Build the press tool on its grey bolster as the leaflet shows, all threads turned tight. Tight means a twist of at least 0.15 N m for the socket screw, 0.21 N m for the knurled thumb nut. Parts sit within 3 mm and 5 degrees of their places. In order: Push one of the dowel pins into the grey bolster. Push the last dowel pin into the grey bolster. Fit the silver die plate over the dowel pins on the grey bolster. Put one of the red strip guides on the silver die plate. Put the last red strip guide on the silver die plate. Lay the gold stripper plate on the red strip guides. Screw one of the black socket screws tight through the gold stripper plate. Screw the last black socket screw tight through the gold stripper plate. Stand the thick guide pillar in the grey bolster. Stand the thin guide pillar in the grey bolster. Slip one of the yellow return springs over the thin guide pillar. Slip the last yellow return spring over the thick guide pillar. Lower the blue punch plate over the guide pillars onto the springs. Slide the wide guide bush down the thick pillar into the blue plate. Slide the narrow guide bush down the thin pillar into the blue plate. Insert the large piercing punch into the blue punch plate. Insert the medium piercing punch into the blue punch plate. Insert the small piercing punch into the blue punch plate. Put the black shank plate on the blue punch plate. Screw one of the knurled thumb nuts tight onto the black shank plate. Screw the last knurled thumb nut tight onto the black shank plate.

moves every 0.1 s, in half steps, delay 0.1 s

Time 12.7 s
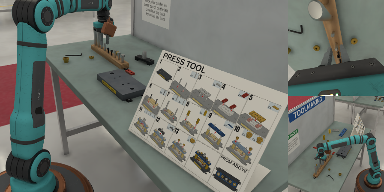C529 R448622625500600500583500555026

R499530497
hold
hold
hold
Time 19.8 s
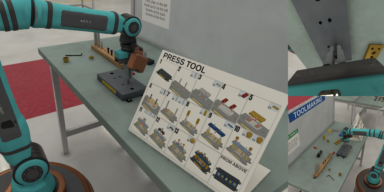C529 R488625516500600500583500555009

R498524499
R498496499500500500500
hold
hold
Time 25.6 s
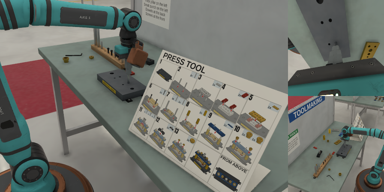C529 R489619516500600500583500555000

R485456526500500500526
R476462554
R466472580
R454478613
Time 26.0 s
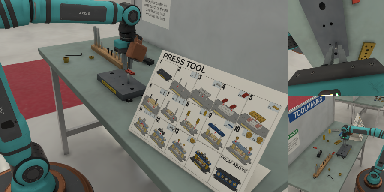C529 R487614519500600500583500555025

R444484636
R439488651
R434490658
R432494661
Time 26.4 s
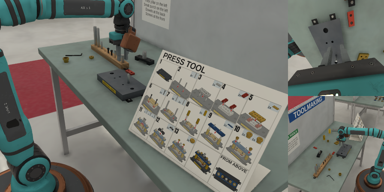C529 R479611539500600499583500555026

R431494663
R431496663
R433498664
R433498664
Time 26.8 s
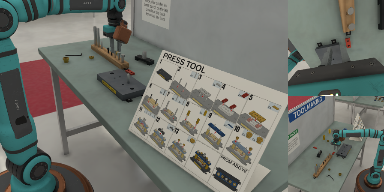C529 R469610565500600499583500555026

R433498664
R431500663
R431502663
R434506663
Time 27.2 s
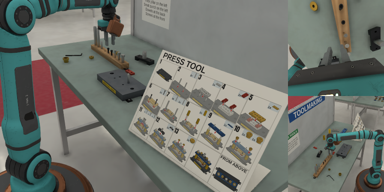C529 R459610591500600499583500555026

R435508661
R439512651
R444514636
R455520609
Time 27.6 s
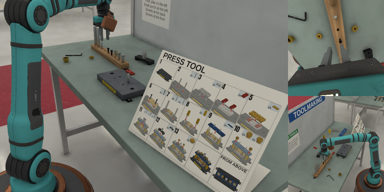C529 R449611617500600499583500555026

R465528582
R479540551
R489550528
R495554511
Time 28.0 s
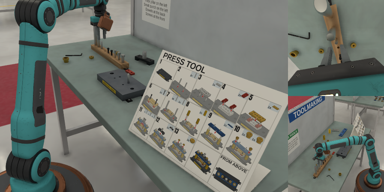C529 R442616632500600499583500555026

R499558502
R501554498
R501544498
R501528498
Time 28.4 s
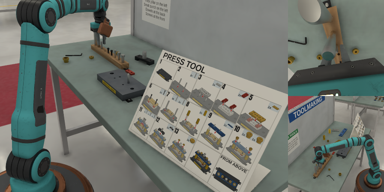C529 R442625634500600500583500555026

hold
hold
hold
hold
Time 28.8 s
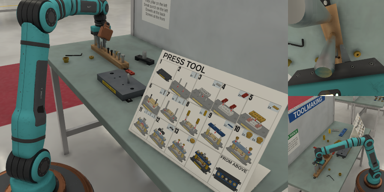C529 R442629634500600500583500555026

hold
hold
R502496497
R503496495
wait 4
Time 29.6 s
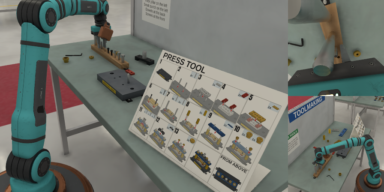C529 R442629634500600500583500555026

R499498497501500498474
hold
hold
hold
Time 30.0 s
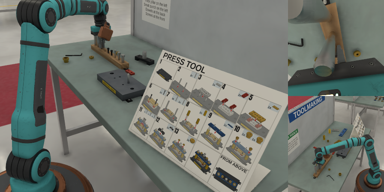C529 R442629633500600500583500555009

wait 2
R501482498
R501464498
R502446497
R502436494
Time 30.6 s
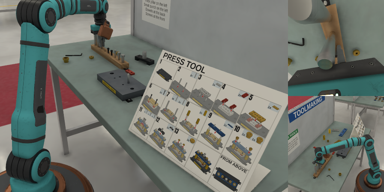C529 R442626634501600500583500555009

R505436484
R510440471
R519450443
R528458418
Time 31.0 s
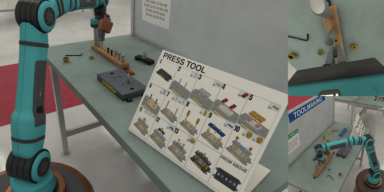C529 R443617631501600500583500555009

R537468386
R549478362
R554486344
R557492336
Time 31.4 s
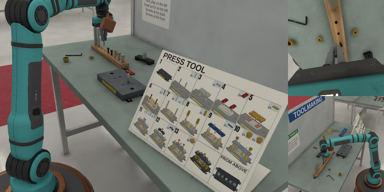C529 R449613613500600501583500555009

R556498333
R556504333
R556506333
R558508332
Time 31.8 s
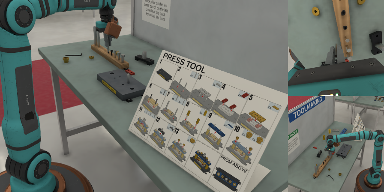C529 R458613587500600501583500555009

R558510332
R558512332
R556514335
R553514338
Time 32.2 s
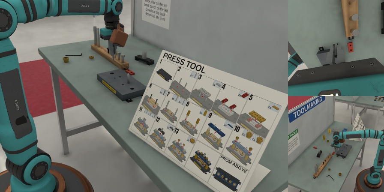C529 R468615561500600501583500555009

R548516354
R542516374
R532518406
R523518434
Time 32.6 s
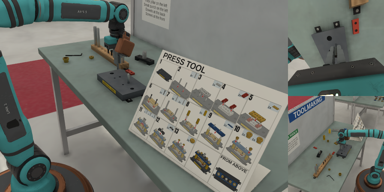C529 R475617538500600501583499555009

R513520463
R505518482
R503514492
hold
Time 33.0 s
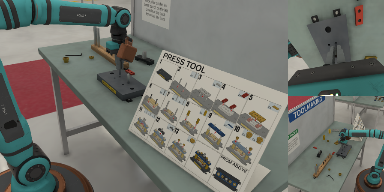C529 R477621532500600500583500555009

hold
R498498499
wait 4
R497498501
hold
hold
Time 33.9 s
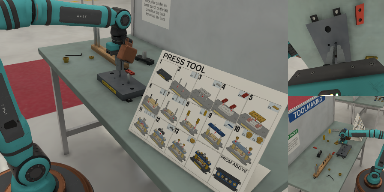C529 R478621532500600500583500555009

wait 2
R497500498
hold
R498504499
R498506499
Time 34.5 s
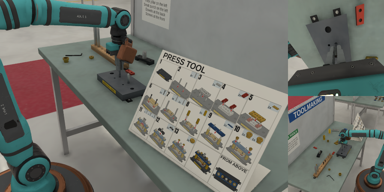C529 R477622532500600500583500555009

R498510499
R498510499
R498510499
R498512499
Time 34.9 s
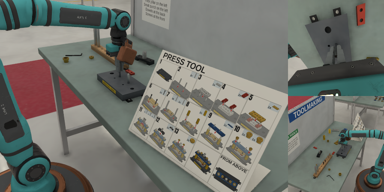C529 R477623532500600500583500555009

R498514499
R498518499
R498520499
R498522499
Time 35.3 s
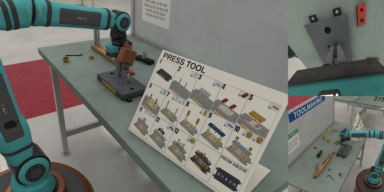C529 R477624532501600500583499555009

R498496499
hold
hold
hold
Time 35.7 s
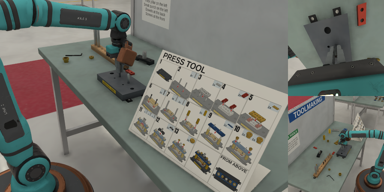C529 R477625532500600500583500555009

hold
hold
R498498499
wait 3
R498496499500500500513
R498494499
R498490499
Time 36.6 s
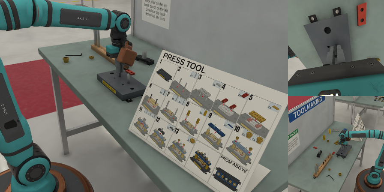C529 R477625532500600500583500555017

R498484499
R498472499
R498460499
R498450499
